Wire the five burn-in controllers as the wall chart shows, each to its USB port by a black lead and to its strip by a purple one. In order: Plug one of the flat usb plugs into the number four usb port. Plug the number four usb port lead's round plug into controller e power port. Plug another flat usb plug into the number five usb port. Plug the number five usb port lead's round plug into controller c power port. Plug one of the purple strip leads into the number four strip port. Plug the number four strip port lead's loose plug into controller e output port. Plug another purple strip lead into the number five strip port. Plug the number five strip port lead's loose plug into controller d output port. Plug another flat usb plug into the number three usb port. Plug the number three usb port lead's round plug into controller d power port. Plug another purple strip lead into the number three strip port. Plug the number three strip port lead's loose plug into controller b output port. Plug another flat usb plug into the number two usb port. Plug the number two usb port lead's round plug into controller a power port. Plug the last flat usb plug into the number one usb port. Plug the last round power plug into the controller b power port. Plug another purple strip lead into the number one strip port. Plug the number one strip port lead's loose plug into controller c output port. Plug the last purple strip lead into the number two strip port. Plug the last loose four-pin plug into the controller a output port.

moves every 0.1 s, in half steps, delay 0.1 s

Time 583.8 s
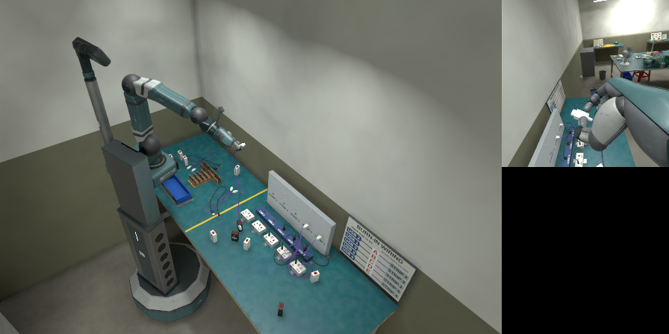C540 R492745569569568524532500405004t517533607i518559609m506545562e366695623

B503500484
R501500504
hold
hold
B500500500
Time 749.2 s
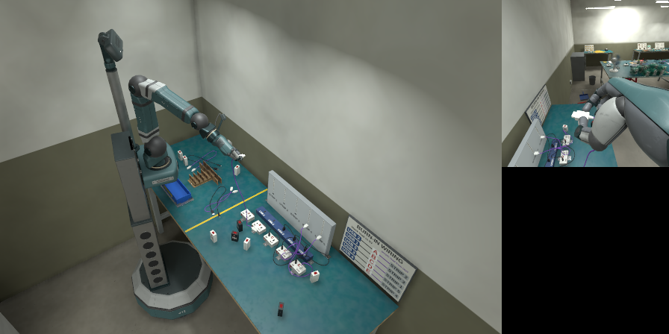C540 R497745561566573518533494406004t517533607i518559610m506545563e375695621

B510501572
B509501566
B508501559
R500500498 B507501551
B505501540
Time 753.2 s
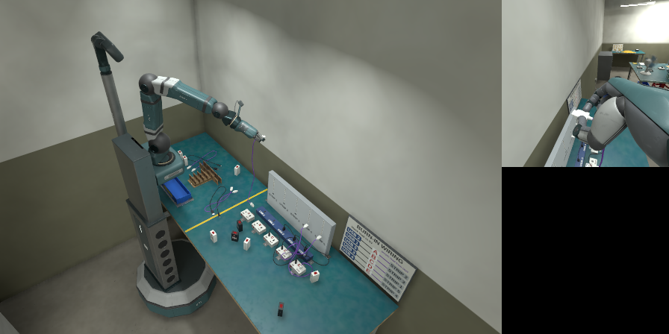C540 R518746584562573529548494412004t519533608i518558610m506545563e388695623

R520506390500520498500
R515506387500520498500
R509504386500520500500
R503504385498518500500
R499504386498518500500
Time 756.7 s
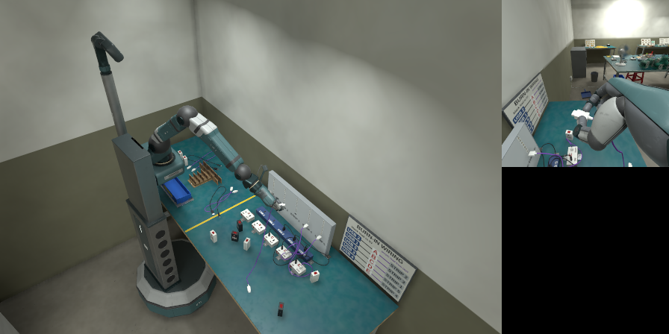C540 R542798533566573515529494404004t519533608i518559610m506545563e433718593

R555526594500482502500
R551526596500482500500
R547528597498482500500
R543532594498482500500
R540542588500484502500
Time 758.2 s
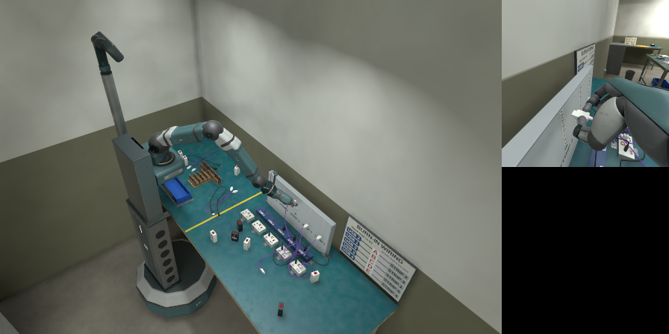C540 R560850580556577531557492418004t519533608i518559610m506545563e458747602

R468598483498502502500
R476590488
R487576494
R503556505
R518538513500498500500
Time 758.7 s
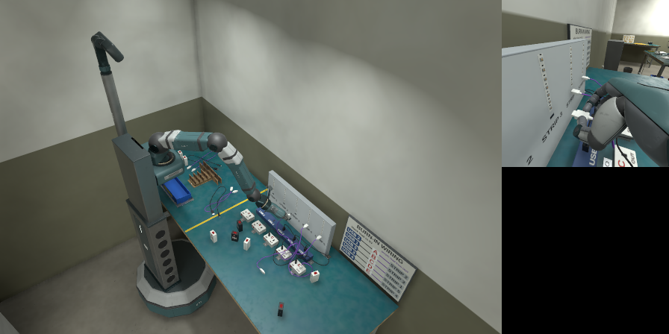C540 R555872579556577530556491418004t519533608i518559610m506545563e463762599

R525524518500496500500
R527514519500496500500
R522508516500496500500
R513506510
R505500505
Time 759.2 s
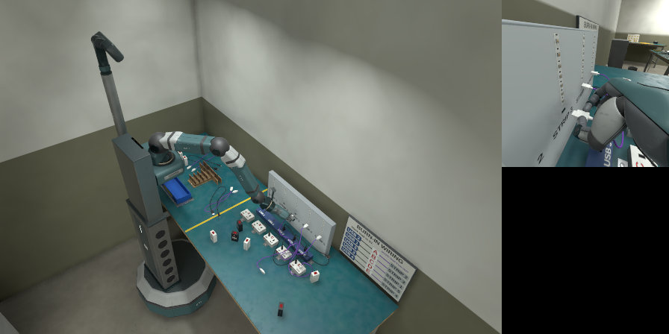C540 R561876583554578532559492420004t519533608i518559610m506545563e464768602

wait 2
R500500500
R502500500
R504500503
R505500505498498498500
R509500508
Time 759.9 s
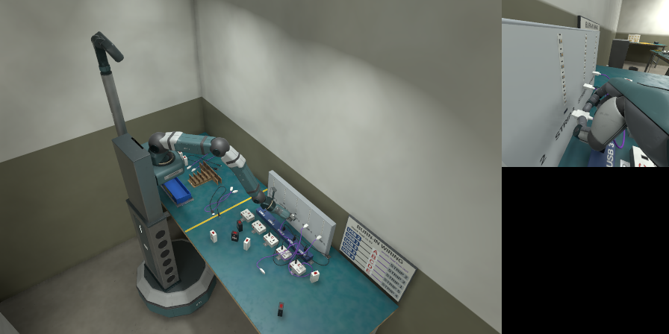C540 R562876583555577532559491420004t519533608i518559610m506545563e465769602

R511500508
R511500506500498498500
R507500505
R505500505
R505500505
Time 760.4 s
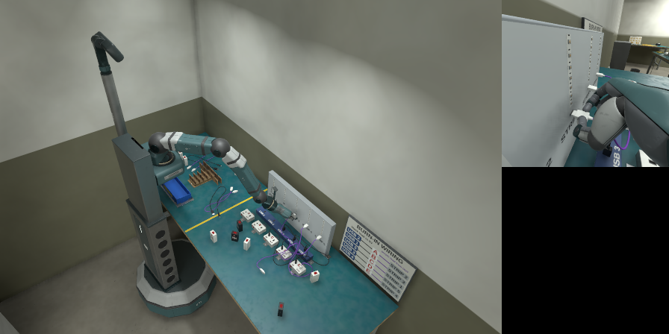C540 R564876585555577532560490421004t519533608i518559610m506545563e465770603

R505500505
R507500507
R509500508500498500500
R509500510
R511500510
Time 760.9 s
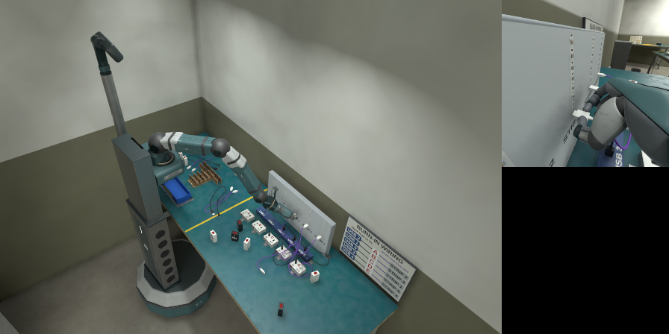C540 R565876585555577533560490421004t518533608i518559610m506545563e465771603

R511500510
R511500510
hold
hold
R511500510498498500500
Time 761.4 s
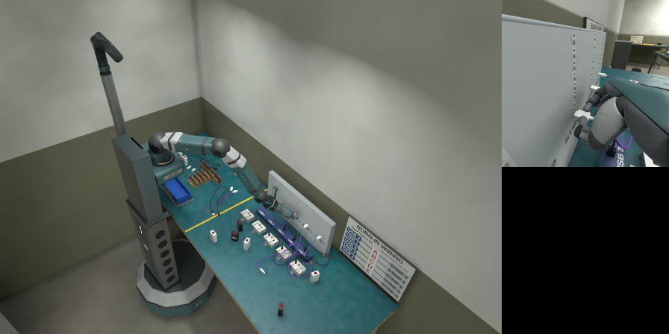C540 R565876586555577533561491421004t517534607i518559610m506545563e465771603

R512500512
R512500514
R514500512
R512502512500498500500t506524482
R514500514
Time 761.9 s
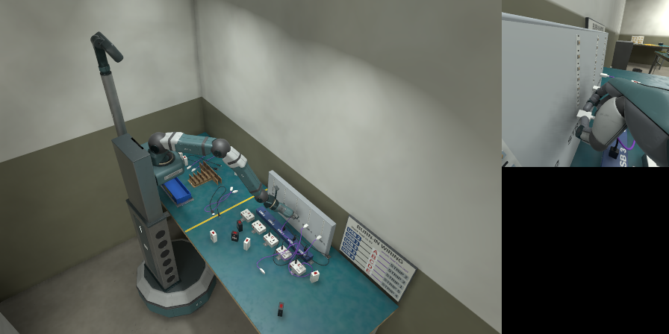C540 R566876587555577533561491421003t515535606i518560610m506545563e466772604

hold
hold
R511500510
R507500507
R505500505
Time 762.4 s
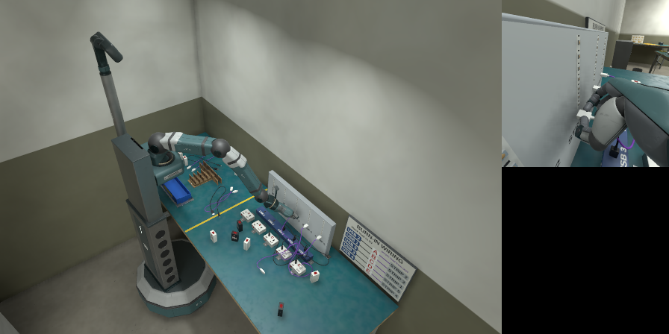C540 R566876587555577534561491421004t516534606i518561610m506545563e466771604

R504500503
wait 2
Rt502514492i503483490
R503500505500500500500t499500500i500499500
Rt500498500i500502500
Rt500495502i499505500
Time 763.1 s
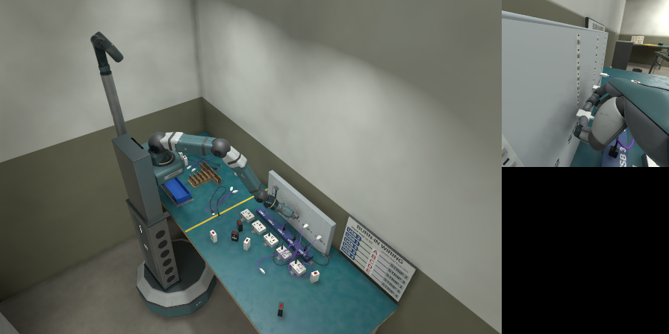C540 R566876587555577533561490421004t516534606i518560610m506545563e466771604

Rt500489500i499511499m500499503
Ri498511498m500499506
Rt500495499i499506498
Ri499500499m500500506
Ri500498500m500500505
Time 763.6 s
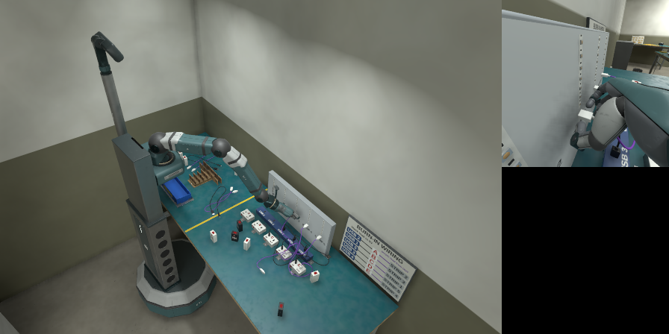C540 R567876587555577533561490421020t516523606i517572608m506544569e466771604

Rm500500505
R498494500
R492488497
R487480492
R484476489500502500500
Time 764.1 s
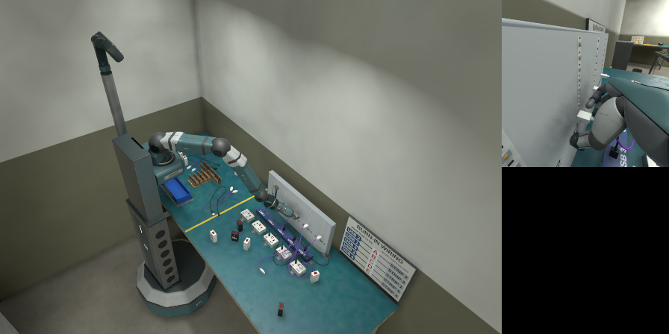C540 R565875587555577533561490421019t517524607i517570608m506544574e465768604

R482478489500502500500
R485478491
R489478494
R494474497500500500500
R498464502
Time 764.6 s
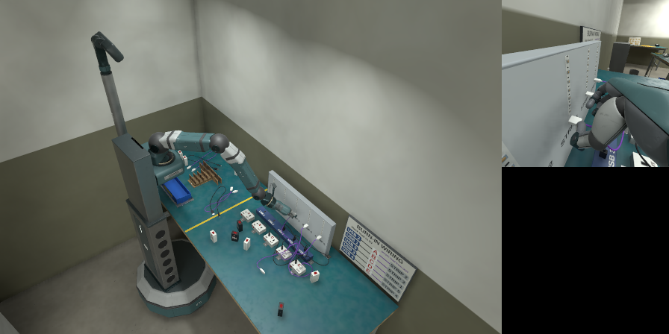C540 R562869584556577532560490420019t517524607i517570608m506544574e463761603

R497446506500498502500
R489432516495494505500
R479426529492490509500
R471432542488484512500
R463442555485480516500
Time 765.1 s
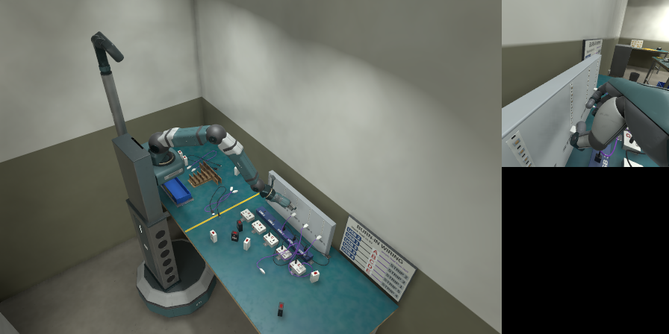C540 R558853588551580531564489424018t517524607i517570608m506544574e458744606

R455452562483476517500
R451460563481474519500
R449468565481472519500
R449478563483472517500
R447490560483472517500
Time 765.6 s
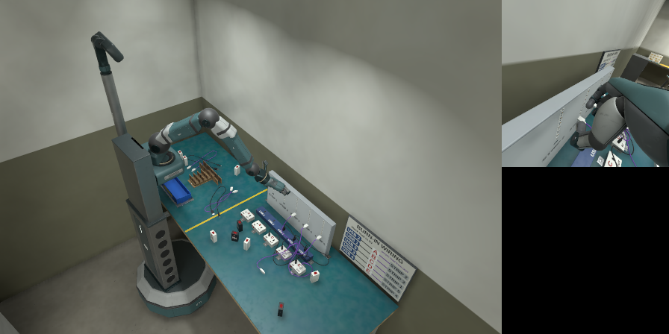C540 R547843602533590527579489440018t517524607i517570608m506544574e452731612

R448498558483472517500
R448502556483470517500
R449506552483470517500
R449506552483470515500
R451506549485470516500
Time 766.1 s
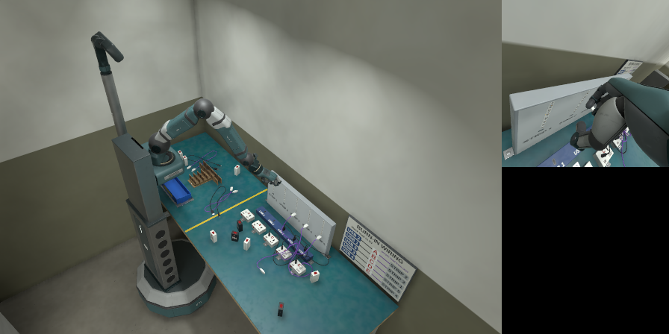C540 R531843616511598517594495466018t517524607i517570608m506544574e445721619

R454504547485470516500
R454504545485470516500
R456506543486470514500
R461506542486470514500
R467504541486468514500
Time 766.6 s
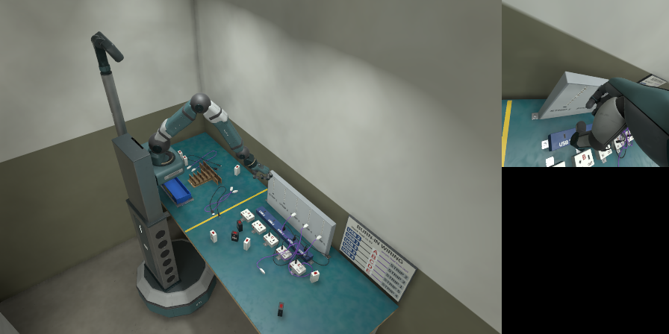C540 R518844627496600504600504493018t517524607i517570608m506544574e442718625

R475504542486468514500
R483506542488468512500
R491506541488470512500
R493506539488468512500
R493504539488468512500
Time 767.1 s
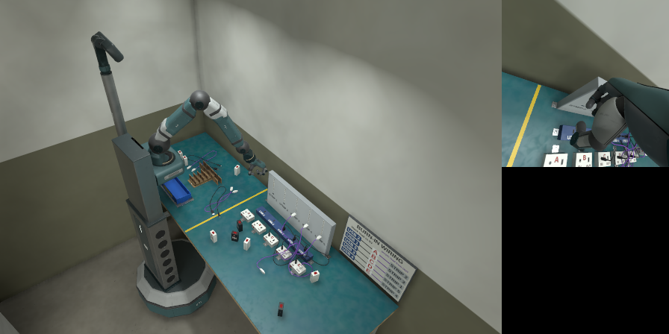C540 R513846637485598489596517520018t517524607i517570608m506544574e442718630

R495502540488468512500
R497500540488468510500
R499498540488468510500
R499496540490468511500
R499496540490466511500
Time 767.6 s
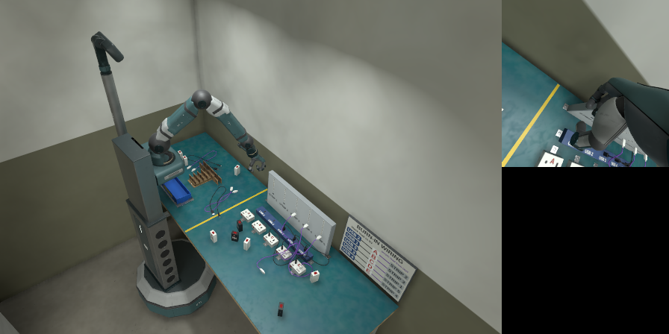C540 R512846646481594473584530545018t517524607i517570608m506544574e443720635

R499494540490466511500
R495494540490466511500
R490494537490468511500
R484496536490468511500
R480496535492466511500
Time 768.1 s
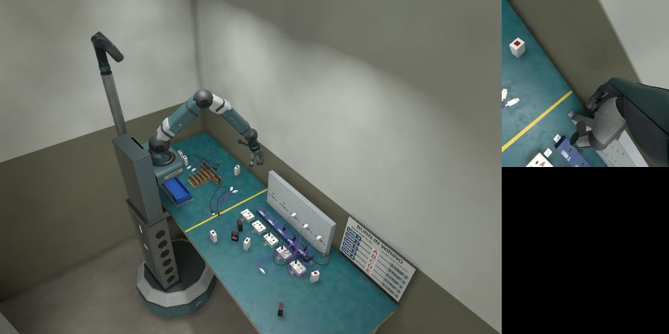C540 R511844655483590459564542565018t517524607i517570608m506544574e444722641

R476496533492466511500
R474494532492466511500
R473494530492466511500
R473494530492466511500
R473494530492466511500
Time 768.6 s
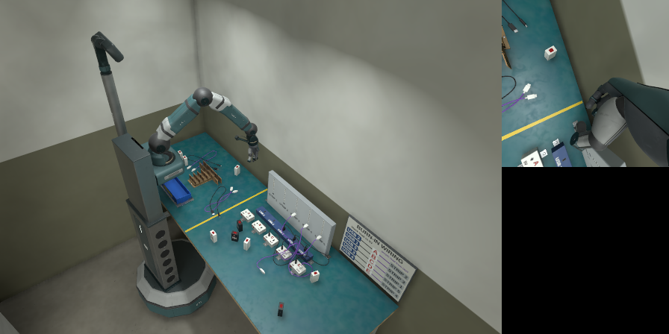C540 R504843663489585448536552577018t517524607i517570608m506544574e442722646

R473494528494466511500
R473494528494468511500
R473494526494468511500
R471496526494466511500
R468496523494466511500
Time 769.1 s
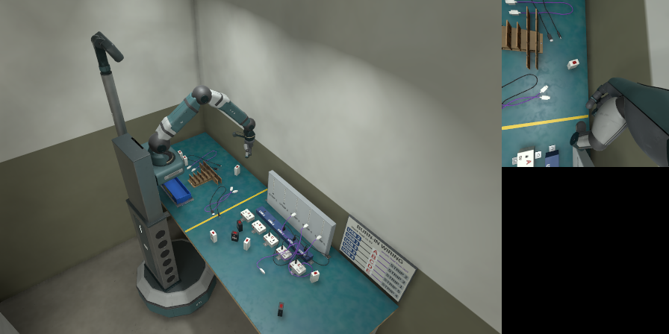C540 R498841670499581441506559580018t517524607i517570608m506544574e440722651

R466494521494466511500
R465494518494466511500
R463494518496466512500
R461494518496466512500
R461494516496466513500
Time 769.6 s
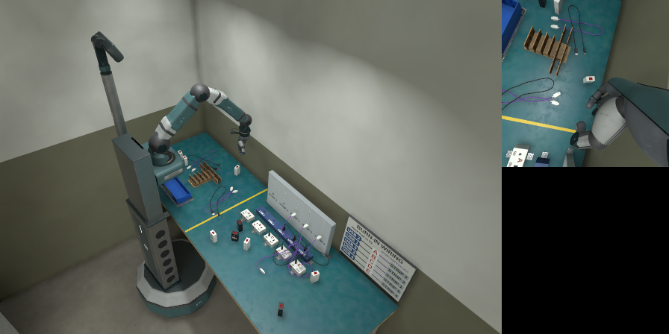C540 R489839676510578439475562575018t517524607i517570608m506544574e437721656

R461494514496466513500
R462494512496466513500
R462494512496468513500
R462494512496468513500
R462494510498466514500
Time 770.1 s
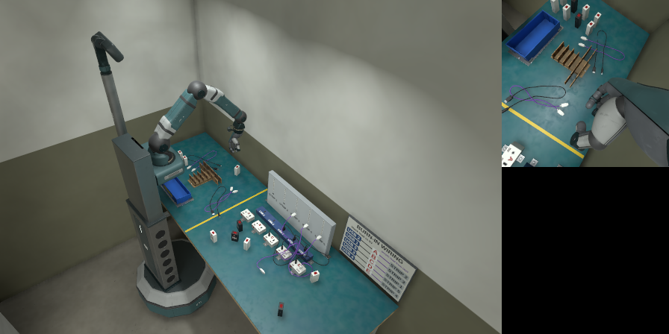C540 R479838680520578441447559560018t517524607i517570608m506544574e433720660

R460494508498466514500
R460494508498468514500
R463494506498468514500
R463494506497466516500
R463492504497466516500
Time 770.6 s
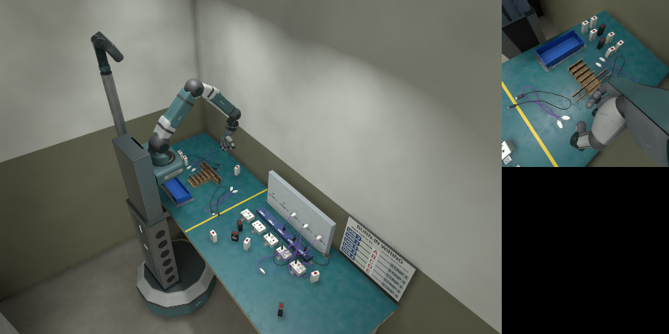C540 R469836682528580447424552539018t517524607i517570608m506544574e429718662

R463492504497468516500
R465494502498470514500
R469496501498474514500
R478496500498480510500
R484496499499486508500
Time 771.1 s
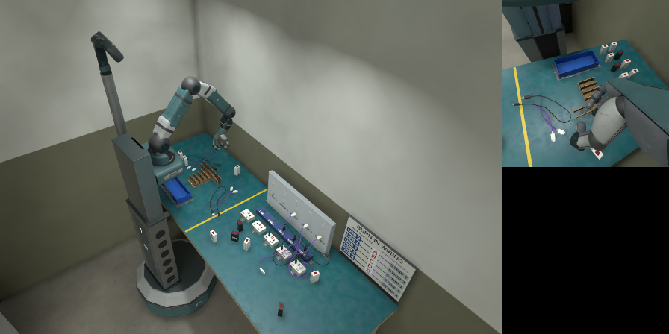C540 R459835684530583453410542516018t517524607i517570608m506544574e425717665

R492498501499492504500
hold
hold
R500500498
hold
B499500498
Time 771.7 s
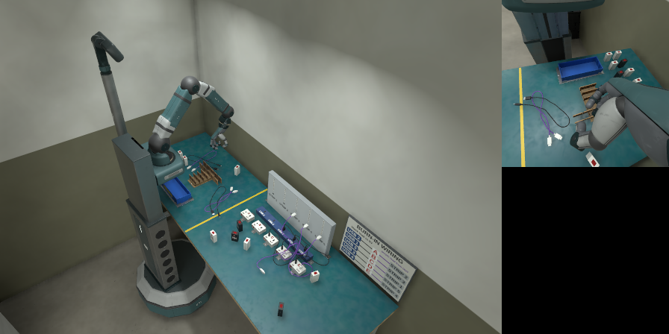C540 R458834684531584455409539511018t517524607i517570608m506544574e425717665

B498500493
B496500486
B493500478
B491500470
R500500498 B489500462
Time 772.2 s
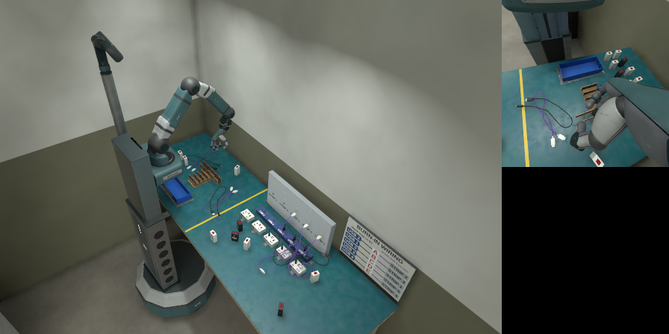C540 R459835679528584453409539516018t517524607i517570608m506544574e425717660

B486501455
R502500498 B484501449
B482501444
B481501438
R500500500500500500500 B479501432
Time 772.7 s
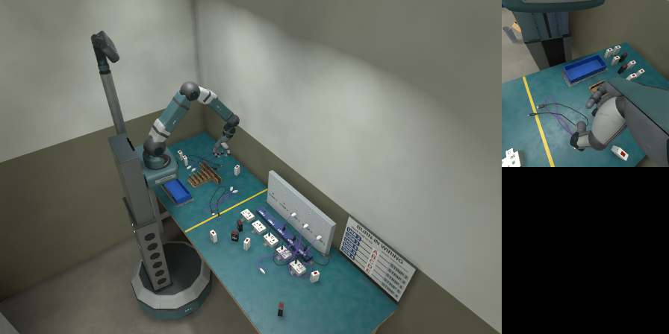C540 R463835657520584449414539532018t517524607i517570608m506544574e426717644

R500500498 B478502427
B476502423
B475502421
B475502419
B474502416
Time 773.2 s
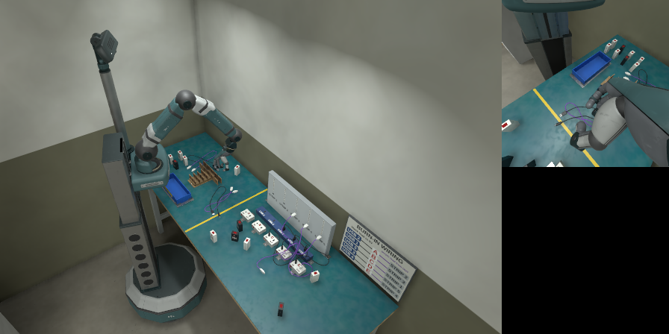C540 R461835623505584446426539554018t517524607i517570608m506544574e422717620

B474502414
B473502413
B473502413
B473502414
B474502416
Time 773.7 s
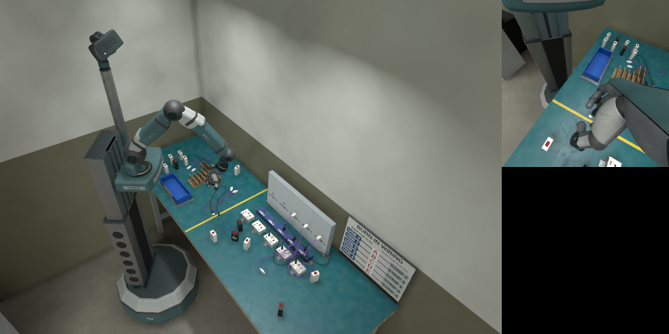C540 R447835588488584447446539575018t517524607i517570608m506544574e409717597

B475502418
B476502421
B477502424
B478502428
B479502434
